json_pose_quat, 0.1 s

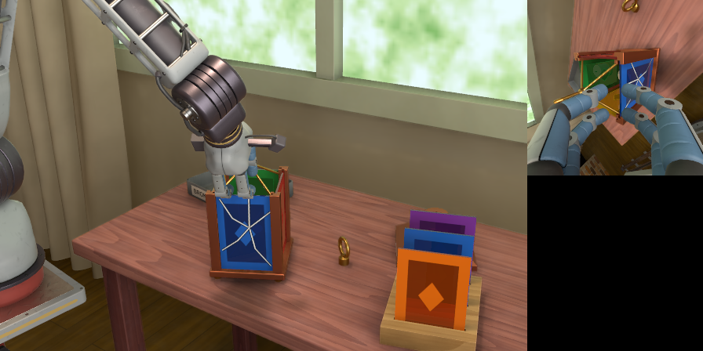R 644 -266 208, 50 36 -79, -63 -47 -62, 16, tips 18 -16 147, 18 16 147, -18 16 146, -18 -17 146. Base. Camera -28 -1025 658, 63 66 -40, 71 -70 -4
{"arm": {"position": [0.644, -0.266, 0.208], "rotation": [0.291, -0.843, 0.427, -0.150], "gripper": 0.016, "thumb": [0.018, -0.016, 0.147], "index": [0.018, 0.016, 0.147], "middle": [-0.018, 0.016, 0.146], "ring": [-0.018, -0.017, 0.146]}, "base": [0.000, 0.000, 0.000]}

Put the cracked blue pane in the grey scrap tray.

{"arm": {"position": [0.646, -0.265, 0.206], "rotation": [0.291, -0.843, 0.426, -0.150], "gripper": 0.017, "middle": [-0.018, 0.017, 0.147], "ring": [-0.018, -0.017, 0.147]}}
